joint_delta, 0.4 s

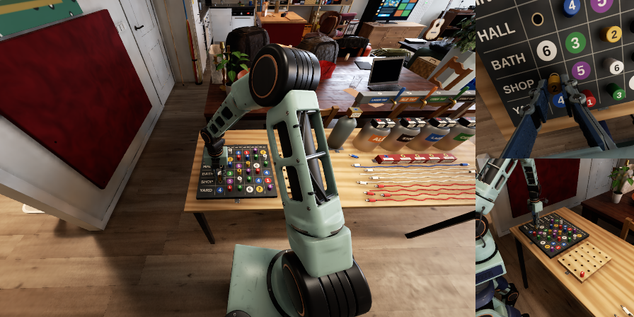R joints -19 44 22 104 -26 37 48, 424 288 872, 0 0 -100, 15 -99 0, 21. Torso joints 404. Base. Camera -4 144 1535, 64 8 -77, 12 -99 0

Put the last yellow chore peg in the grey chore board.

R499504498499498496501491 B500500500
